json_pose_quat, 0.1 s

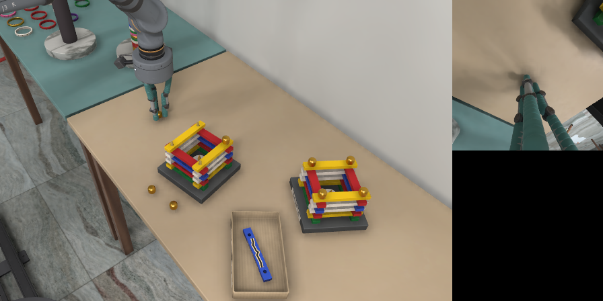R 657 166 16, 0 0 -100, -8 -100 0, 18. Camera 256 -592 760, 45 51 -73, 78 -63 4
{"arm": {"position": [0.657, 0.166, 0.016], "rotation": [0.002, -0.999, 0.038, 0.000], "gripper": 0.018}}

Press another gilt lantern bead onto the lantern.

{"arm": {"gripper": 0.009}}
